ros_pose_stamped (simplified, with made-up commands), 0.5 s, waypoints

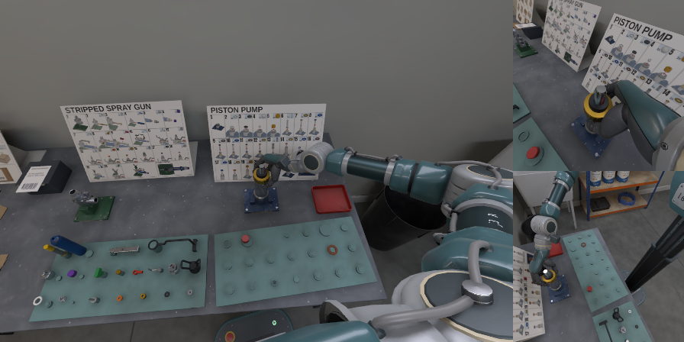R 512 -144 145, -14 47 -87, 96 27 -1, 37, tips 17 21 124, 24 72 125, 5 73 124, -10 42 56, -22 42 51. Base. Head -15 55. Camera 122 -23 783, 55 -15 -82, -26 -97 0
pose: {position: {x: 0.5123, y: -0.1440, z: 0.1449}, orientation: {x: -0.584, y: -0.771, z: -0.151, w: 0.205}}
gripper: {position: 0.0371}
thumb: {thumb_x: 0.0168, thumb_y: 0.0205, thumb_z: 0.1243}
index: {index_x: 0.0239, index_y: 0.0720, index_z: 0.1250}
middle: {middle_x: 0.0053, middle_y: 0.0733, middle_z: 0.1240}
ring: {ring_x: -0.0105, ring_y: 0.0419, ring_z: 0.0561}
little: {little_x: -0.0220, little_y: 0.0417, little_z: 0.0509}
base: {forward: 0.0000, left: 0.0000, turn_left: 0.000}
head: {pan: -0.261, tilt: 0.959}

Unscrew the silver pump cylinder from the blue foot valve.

pose: {position: {x: 0.5152, y: -0.1442, z: 0.1445}, orientation: {x: -0.295, y: -0.920, z: -0.071, w: 0.248}}
gripper: {position: 0.0226}
thumb: {thumb_x: 0.0179, thumb_y: 0.0624, thumb_z: 0.1063}
index: {index_x: 0.0211, index_y: 0.0508, index_z: 0.1183}
middle: {middle_x: 0.0056, middle_y: 0.0545, middle_z: 0.1177}
ring: {ring_x: -0.0107, ring_y: 0.0421, ring_z: 0.0559}
little: {little_x: -0.0215, little_y: 0.0414, little_z: 0.0512}
base: {forward: -0.0001, left: 0.0000, turn_left: 0.000}
head: {pan: -0.260, tilt: 0.959}
